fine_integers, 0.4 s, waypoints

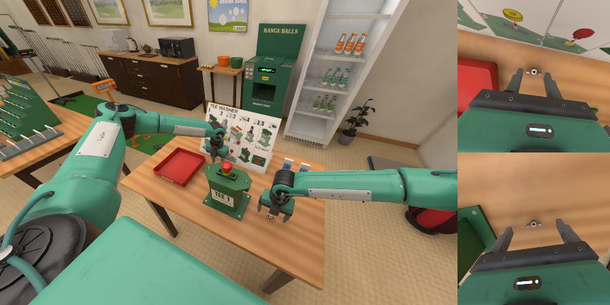R 474 8 36, 1 1 -100, 1 -100 -1, 94. L 638 350 34, -1 0 -100, 0 -100 0, 46. Base. Head 26 42. Camera 133 38 642, 67 32 -67, 44 -90 0
47395,810,3564,-31357,-135,-113,9385,63773,34996,3385,-31391,-12,82,4596,0,0,0,4517,7315

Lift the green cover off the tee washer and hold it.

47175,874,18345,-31356,-131,-128,9385,62324,37069,14649,-30851,-5644,64,4596,-6,0,1,4508,7316
